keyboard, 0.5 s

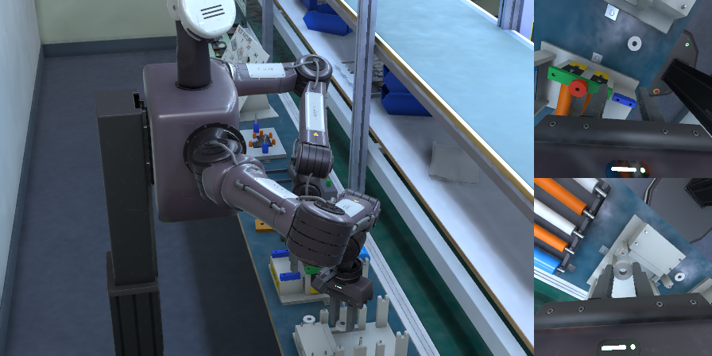R 161 1088 1354, 0 100 0, -79 0 61, 27. L 88 1110 1602, -1 100 0, -87 0 -50, 45. Base. Camera 1238, 0 48 88, 100 0 0

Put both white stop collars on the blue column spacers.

R> a4 r7 s71 e18 x27 L> d9 f55 s47 e7
